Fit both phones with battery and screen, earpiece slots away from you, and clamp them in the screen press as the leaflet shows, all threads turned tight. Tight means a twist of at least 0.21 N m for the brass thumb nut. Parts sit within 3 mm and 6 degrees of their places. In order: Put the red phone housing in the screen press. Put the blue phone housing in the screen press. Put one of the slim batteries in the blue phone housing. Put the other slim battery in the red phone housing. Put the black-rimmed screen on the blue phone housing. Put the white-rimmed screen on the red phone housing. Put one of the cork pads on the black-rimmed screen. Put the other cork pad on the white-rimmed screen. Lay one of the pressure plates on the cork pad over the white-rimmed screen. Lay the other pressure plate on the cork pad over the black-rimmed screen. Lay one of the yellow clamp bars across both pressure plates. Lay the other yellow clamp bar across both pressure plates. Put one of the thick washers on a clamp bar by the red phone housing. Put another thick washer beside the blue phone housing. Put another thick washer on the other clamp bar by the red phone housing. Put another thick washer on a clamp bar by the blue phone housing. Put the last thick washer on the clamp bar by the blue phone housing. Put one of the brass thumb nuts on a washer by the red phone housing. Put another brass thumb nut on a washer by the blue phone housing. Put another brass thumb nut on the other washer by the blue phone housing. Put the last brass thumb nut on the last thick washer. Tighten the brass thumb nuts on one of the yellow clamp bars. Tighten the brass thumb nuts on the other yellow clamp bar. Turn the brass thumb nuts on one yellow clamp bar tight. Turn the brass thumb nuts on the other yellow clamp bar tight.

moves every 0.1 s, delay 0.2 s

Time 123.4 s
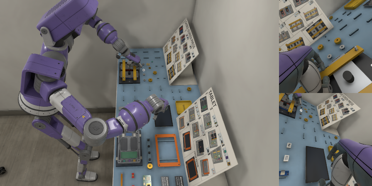C547 R523750439500600500549500587036t515511612i515582614m506543574r490540566e453696374 L489774555499600499400499504007t518469606i519438608m506455563r490457556e410692596

hold
Lt500496498i500505498
Lt499500500i500501500
Lt500501500i500499500
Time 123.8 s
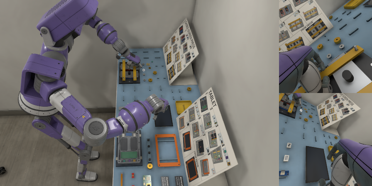C547 R523750439500600500549500587036t515511612i515582614m506543574r490540566e453696374 L489774555499600499400499504007t518469606i518438608m506455563r490457556e410692596

Lt500502500i500498500
Lt500503501i500498500
Lt500502500i500498500
Lm500500501
Lm500501505r500502505
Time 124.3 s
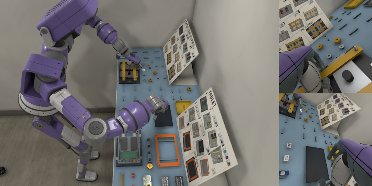C547 R523750439500600500549500587036t515511612i515582614m506543574r490540566e453696374 L489774555499600499400499504012t517472607i518435608m506455563r490457556e410692596

L500492500i499499500m500500506r500501505
L500477500m500500506r500501506
L500467499501500499500m500500506r500501505
L499469500m500501505r500501505
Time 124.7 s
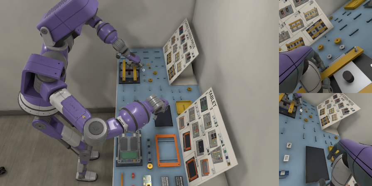C547 R523750439500600500549500587036t515511612i515582614m506543574r490540566e453696374 L489770555499600498400499504012t517472607i517434608m506456569r490458561e410690597

L500478500501500500500
L500490500
hold
hold
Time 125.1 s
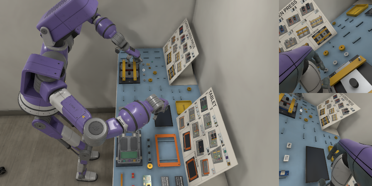C547 R523750439500600500549500587036t515511612i515582614m506543574r490540566e453696374 L489761555500600500400500504012t517472607i517434608m506457574r490460566e408686598

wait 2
Le497507499
Le495510499
Le493512499
Le495512498
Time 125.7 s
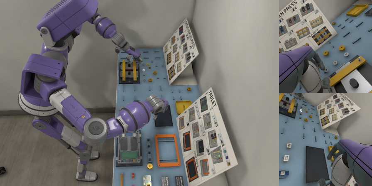C547 R523750439500600500549500587036t515511612i515582614m506543574r490540566e453696374 L489761555500600500400500504012t517472607i517434608m506457574r490459566e407688597

Le494513498
Le493515497
L500500500e492519496
Le492522494
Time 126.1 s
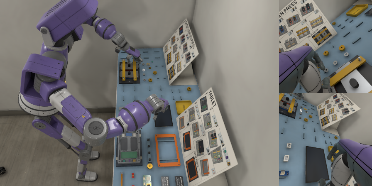C547 R523750439500600500549500587036t515511612i515582614m506543574r490540566e453696374 L489761555500600500400500504012t517472607i517434608m506457574r490459566e404694597

Le490527492
Le489531489
Le488536485
Le489539481
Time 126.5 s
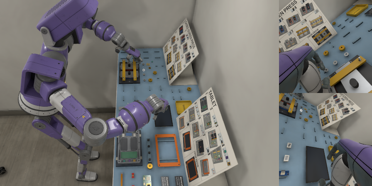C547 R523750439500600500549500587036t515511612i515582614m506543574r490540566e453696374 L489761555500600500400500504012t517472607i517434608m506457574r490459566e400704594

Le490541477
Le492543473
Le495543469
Le498542465
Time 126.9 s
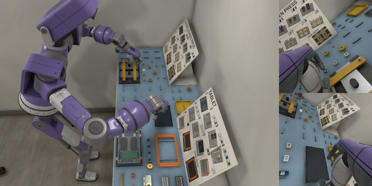C547 R523750439500600500549500587036t515511612i515582614m506543574r490540566e453696374 L489761555500600499400500504012t517472607i517434608m506457574r490459566e396720585

Le501539461
Le504535459
Le506530460
hold
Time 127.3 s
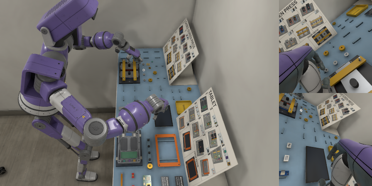C547 R523750439500600500549500587036t515511612i515582614m506543574r490540566e453696374 L489761555500600499400500504012t517472607i517434608m506457574r490459566e396736569

Le503507489
hold
hold
hold
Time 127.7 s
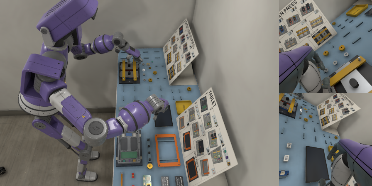C547 R523750439500600500549500587036t515511612i515582614m506543574r490540566e453696374 L489761555500600500400500504012t517472607i517434608m506457574r490459566e397741563

L505503506500506500500t500502500i500499500
L511507514500514500500
L517510522500522500500
L520512526500526500500
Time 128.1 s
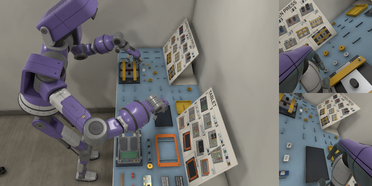C547 R523750439500600500549500587036t515511612i515582614m506543574r490540566e453696374 L490762556500600500400500510013t517473607i517433608m506457574r490459566e398739565

L521513527500527500500
L521513527500527500500
L519511524500524499500
L516510521500521499500
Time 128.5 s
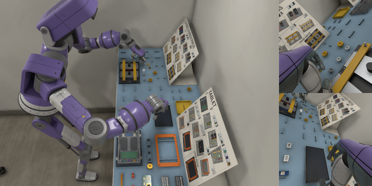C547 R523750439500600500549500587036t515511612i515582614m506543574r490540566e453696374 L498767566499600500410499544014t517474607i517433608m506457574r490459566e408731574

L512510515500516500500
L508508511501511500500
L504505505
hold
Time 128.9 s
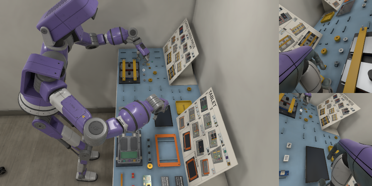C547 R523750439500600500549500587036t515511612i515582614m506543574r490540566e453696374 L505771574499600500425500566014t517474607i517433608m506457574r490459566e419727575

L500500500500500500500
L500500500
hold
L500502500
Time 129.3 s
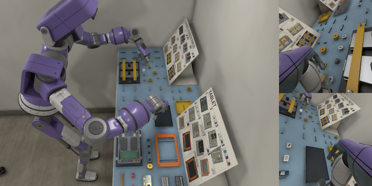C547 R523750439500600500549500587036t515511612i515582614m506543574r490540566e453696374 L505772575500600501427499568014t517474607i517433608m506457574r490459566e420726575

L500509500
L500517500499500500500
L500519500
L500516500
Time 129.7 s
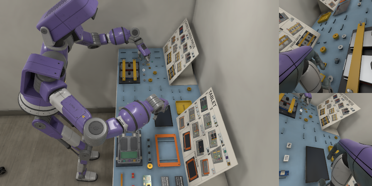C547 R523750439500600500549500587036t515511612i515582614m506543574r490540566e453696374 L505774575500600500427499568014t517474607i517433608m506457574r490459566e420727574

L500509500
Lt500497500i500503500
L500501500t500495500i501506500
L500501500
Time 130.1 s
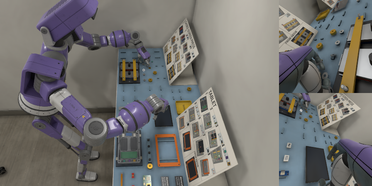C547 R523750439500600500549500587036t515511612i515582614m506543574r490540566e453696374 L505780575500600500427500568014t517474607i517433608m506457574r490459566e420728573

Lt500496500i501506500
Li500506500
Lt500498500i500506500
Lt500501499i500501499
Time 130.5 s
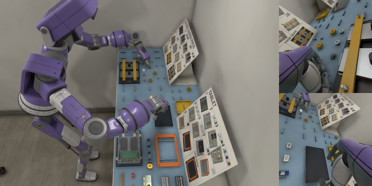C547 R523750439500600500549500587036t515511612i515582614m506543574r490540566e453696374 L505780575500600500427500568006t517469607i518440608m506457574r490459566e420728573

Lt501499498i501502497m500500498r500500498
Lt501499498i501501498m500500497r500500497
Lt500497499i500503499m500500497
L500495500i500503500m500500497r500500497
